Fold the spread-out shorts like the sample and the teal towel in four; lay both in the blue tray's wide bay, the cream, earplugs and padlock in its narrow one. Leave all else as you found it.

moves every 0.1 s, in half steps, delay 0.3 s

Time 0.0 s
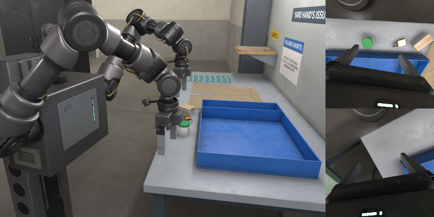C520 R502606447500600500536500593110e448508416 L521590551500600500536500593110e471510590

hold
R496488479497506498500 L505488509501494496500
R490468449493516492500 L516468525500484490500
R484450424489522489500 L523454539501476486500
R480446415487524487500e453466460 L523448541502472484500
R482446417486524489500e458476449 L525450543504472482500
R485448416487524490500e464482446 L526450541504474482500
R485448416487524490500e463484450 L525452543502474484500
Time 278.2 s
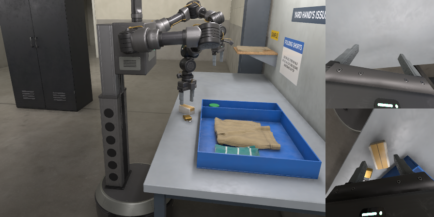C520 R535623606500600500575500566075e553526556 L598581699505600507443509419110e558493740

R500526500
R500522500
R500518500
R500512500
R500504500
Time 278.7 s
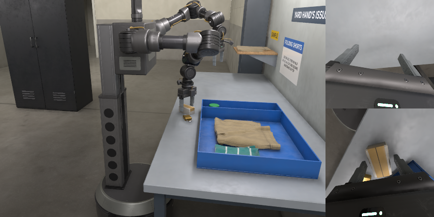C520 R536632606500600500575500566075e553533556 L598581699505600507443509419110e558493740

hold
R498500499500500500497
hold
R500500500
R500500500500500500496
R500500500500500500497
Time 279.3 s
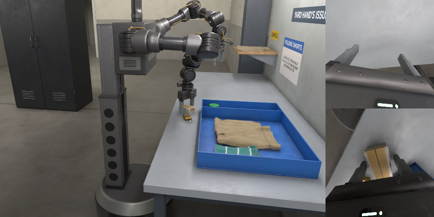C520 R536634606501600500575500566075e553535556 L598581699505600507443509419110e558493740

hold
R500500500500500500497
hold
R500498500500500500497
hold
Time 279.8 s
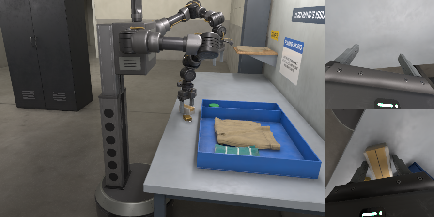C520 R536634606500600500575500566066e553535556 L598581699505600507443509419110e558493740

R500500500500500500497
hold
R500500500500500500497
hold
R499500502500500500497
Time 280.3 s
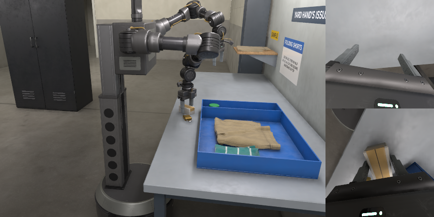C520 R536634606500600500575500566060e553535556 L598581699505600507443509419110e558493740

R497500500
R498500499500500500497
hold
R500500500500500500497
hold
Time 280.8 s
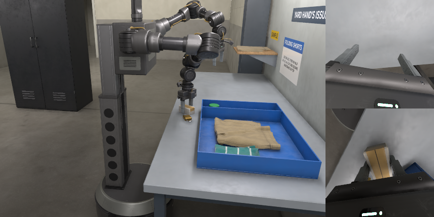C520 R536634606500600500575500566051e553535556 L598581699505600507443509419110e558493740

hold
hold
R500482500
R500466500
R500452500
R500450500500502500500
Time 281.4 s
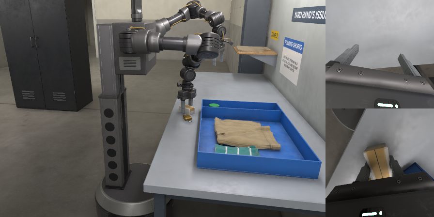C520 R536633606500600500575500566049e553534556 L598581699505600507443509419110e558493740

R503446500500506500500
R507446498500508500500
R517444495499516502500
R528444494499522502500
R539454493500528500500
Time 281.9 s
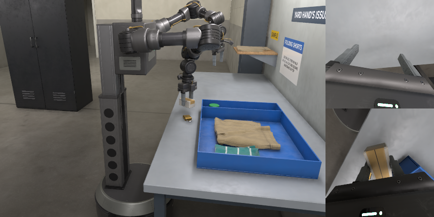C520 R536620606501600500577499564049e552523555 L598581699505600507443509419110e558493740

R545468492500528500500
R553480488500528500500e491478480
R560484486500528500500
R566488484500528500500
R572490483500528500500
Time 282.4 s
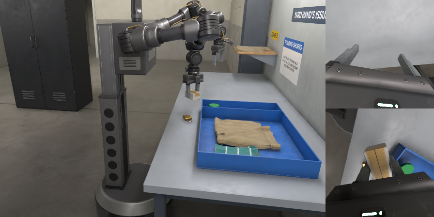C520 R548610604500600500590500543049e549514550 L598581699505600507443509419110e558493740

R575492483501528498500
R575496480501528498500
R573498481500528500500
R572500483498528499500
R571502485498528499500
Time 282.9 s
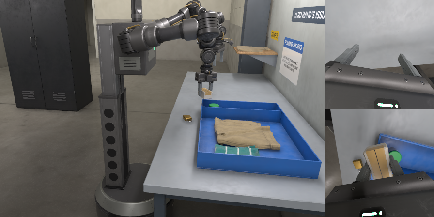C520 R564608600500600500598500522049e548513547 L598581699505600507443509419110e558493740

R569504483500526500500
R566504484500524500500
R562504486500522497500
R556504488500520497500
R547506489500518500500
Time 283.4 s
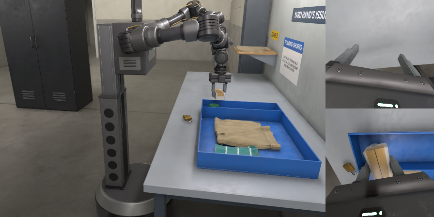C520 R583609595499600500600501497049e550516550 L598581699505600507443509419110e558493740

R539512490500514500500
R532522492500512500500
R526530493500510497500
R519532495500508497500
R511522496
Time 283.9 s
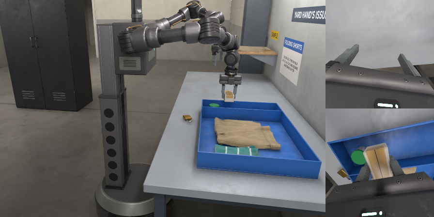C520 R593611593499600500599501484049e552519554 L598581699505600507443509419110e558493740

hold
R500500500500500500500
hold
hold
R500524500
R500548500
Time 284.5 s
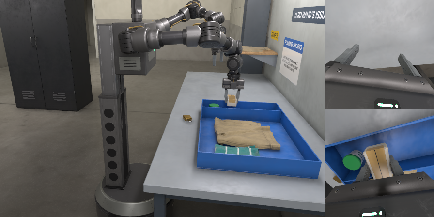C520 R596616592500600500598500481049e552523556 L598581699505600507443509419110e558493740

R498564499
R500560500
R500552500
R499538502
R500522500
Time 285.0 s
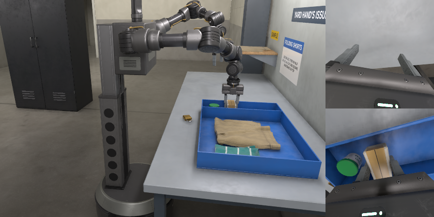C520 R596628592500600500598500481049e553530557 L598581699505600507443509419110e558493740

R500512500
R500506500
R500504500
hold
hold
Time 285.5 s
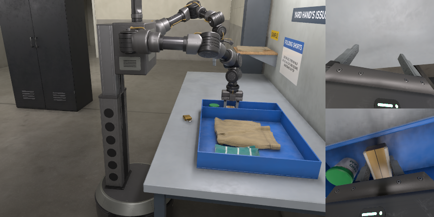C520 R596633592500600500598500481049e553535559 L598581699505600507443509419110e558493740

R498502499500500500514
hold
hold
R500500500
R500486500
R500464500
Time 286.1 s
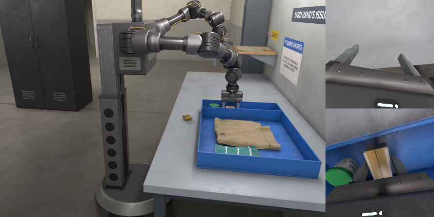C520 R596633592500600500598500481063e553535558 L598581699505600507443509419110e558493740

R500444500
R500438500
R500438500
R500440500
R499452502
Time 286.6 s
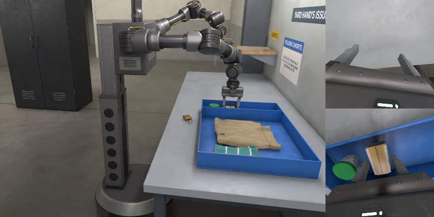C520 R596624592501600500598499481063e553528557 L598581699505600507443509419110e558493740

R500474500
hold
hold
hold
R482494496500496500500
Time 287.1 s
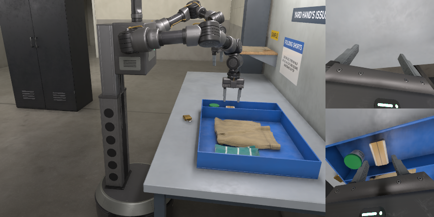C520 R596615592500600500598500481063e552522556 L598581699505600507443509419110e558493740

R465488496500494500500e491480473
R451482492500492500500
R443484491500490500500
R435486489500488500500
R430488488500486500500
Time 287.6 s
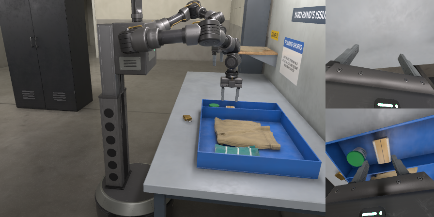C520 R590613592500600500599500484063e551519551 L598581699505600507443509419110e558492740

R424492486502486501500
R423496485500486503500
R418500481499484502500
R415500481500484500500
R415502481500484500500
